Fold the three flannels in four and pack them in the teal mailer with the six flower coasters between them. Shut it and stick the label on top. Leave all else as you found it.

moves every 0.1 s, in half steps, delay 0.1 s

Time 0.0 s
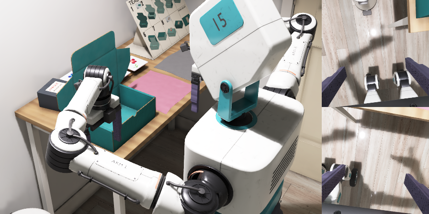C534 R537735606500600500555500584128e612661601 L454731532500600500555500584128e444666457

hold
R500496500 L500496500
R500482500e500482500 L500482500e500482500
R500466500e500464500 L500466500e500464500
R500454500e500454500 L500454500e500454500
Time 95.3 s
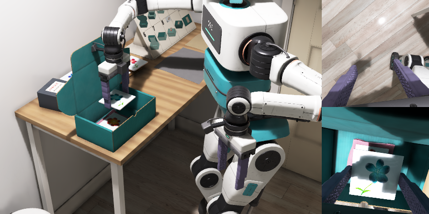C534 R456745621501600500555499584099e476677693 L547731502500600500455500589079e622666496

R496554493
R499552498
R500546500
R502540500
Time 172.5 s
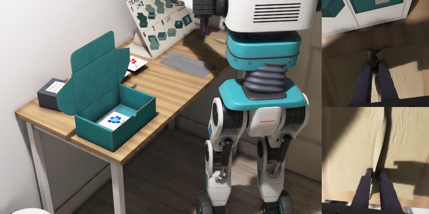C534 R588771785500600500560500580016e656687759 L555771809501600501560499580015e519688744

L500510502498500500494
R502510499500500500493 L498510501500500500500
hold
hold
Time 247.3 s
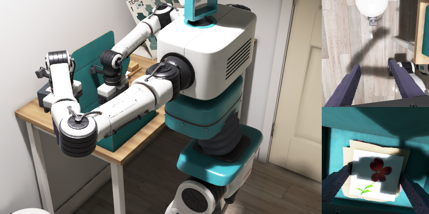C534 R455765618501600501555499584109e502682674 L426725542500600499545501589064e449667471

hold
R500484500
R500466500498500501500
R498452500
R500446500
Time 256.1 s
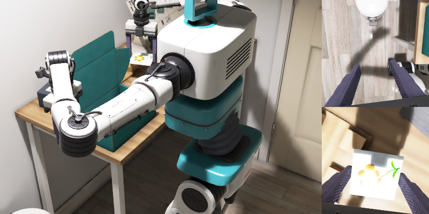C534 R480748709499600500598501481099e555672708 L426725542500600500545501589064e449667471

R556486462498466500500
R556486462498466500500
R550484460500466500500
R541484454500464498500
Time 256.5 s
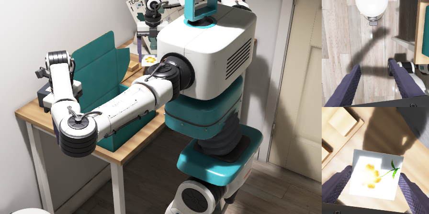C534 R492745701500600500600500507099e566670709 L426725542500600500545501589064e449667471

R515488442499464498500
R487490431499464498500
R474490426500464500500
R472488426500464500500
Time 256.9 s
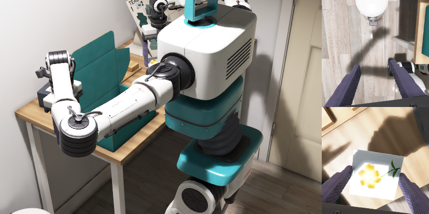C534 R495742686501600500593500537099e565669709 L426725542500600499545501589064e449667471

R474488424498464500500
R472490424498464500500e441490497
R472490426500466500500
R472490428500466502500
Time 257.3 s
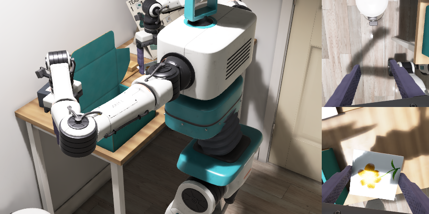C534 R490740672501600500581500558099e555668708 L426725542500600499545501589064e449667471

R462494425498474501500
R452498425498482500500
R447500426500484500500
R447500426500486502500
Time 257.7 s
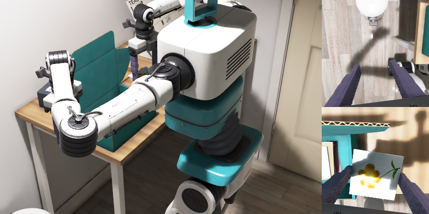C534 R482739656501600500568500573099e538668704 L426725542500600499545501589064e449667471

R449498429500488502500
R450498431500486500500
R452500433500486500500
R453502436498488501500
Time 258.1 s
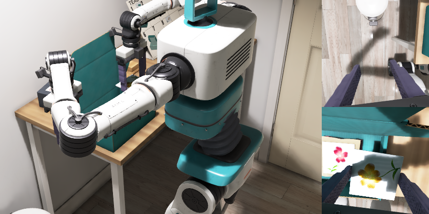C534 R470739640501600500560499580099e521669695 L426725542500600499545501589064e449667471

R454508442
R455516446500498502500
R458520449
R464522453
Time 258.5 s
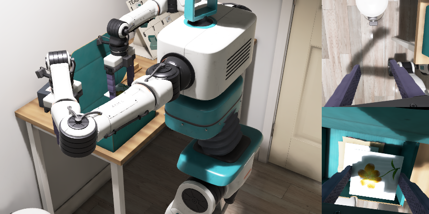C534 R460741627501600500555500583099e508670684 L426725542500600499545501589064e449667471

R475532467
R486544482
R494548490
R497546497
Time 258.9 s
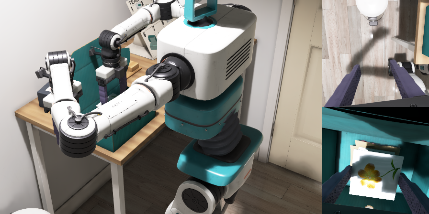C534 R455748619501600500555500584099e502674676 L426725542500600499545501589064e449667471

R500542498
R500534500
R500518500
hold
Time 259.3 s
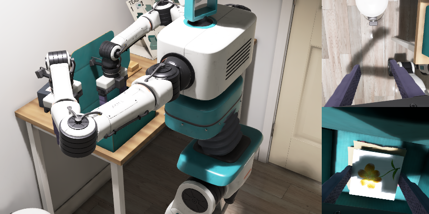C534 R454758618500600500555500583099e502679675 L426725542500600499545501589064e449667471

R500500500
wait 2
R500504500
R502508500
R502508499
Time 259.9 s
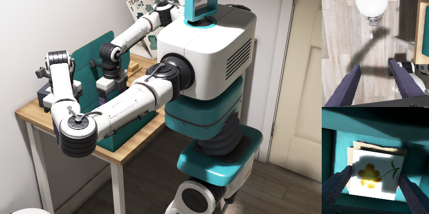C534 R454759619500600500555500583099e502680675 L426725542500600499545501589064e449667471

R502508499
R500510498
R500510500
R500508500
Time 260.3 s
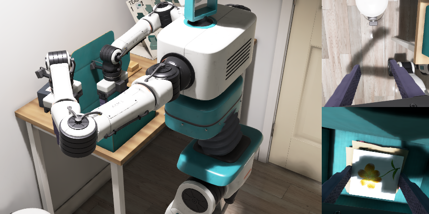C534 R454761618500600500555500583099e502681675 L426725542500600499545501589064e449667471

R502508500
R502508500
R500508500
R500510500
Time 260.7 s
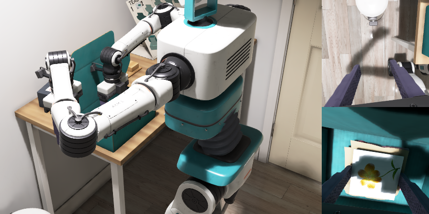C534 R455763618500600500555500583099e502682675 L426725542500600500545501589064e449667471

R500510500
R500506500
hold
hold
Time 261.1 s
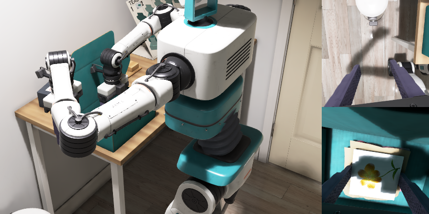C534 R455764618500600500555500584099e502682674 L426725542500600500545501589064e449667471

R500500500
hold
hold
hold
R500500500
hold
hold
hold
R500500500500500500510
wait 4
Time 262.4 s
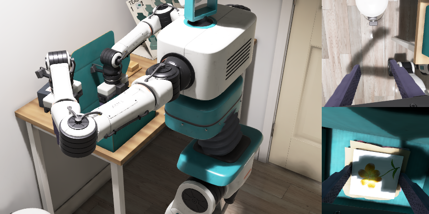C534 R455764618500600500555500583109e502682675 L426725542500600500545501589064e449667471

hold
hold
hold
hold
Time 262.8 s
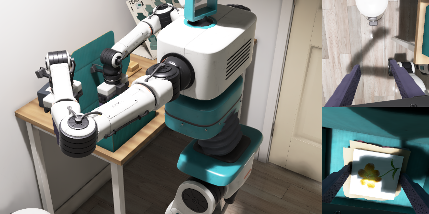C534 R455764618500600500555500583109e502682675 L426725542500600500545501589064e449667471

R500486500
R500468498
R500456498
R502448500
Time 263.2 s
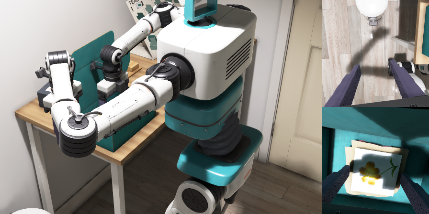C534 R455758618500600500555500584109e502679675 L426725542500600500545501589064e449667471

R505444505
R509444512500500500505
R520446527
R530450538
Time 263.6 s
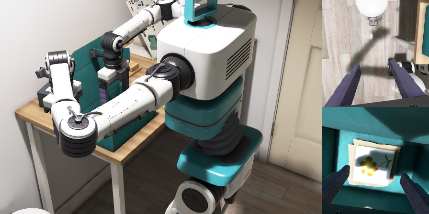C534 R457746621500600500555500584109e505673680 L426725542500600500545501589064e449667471

R539466552500504500500
R546482560500508500500
R548492569500512500500
R551498573500516498500
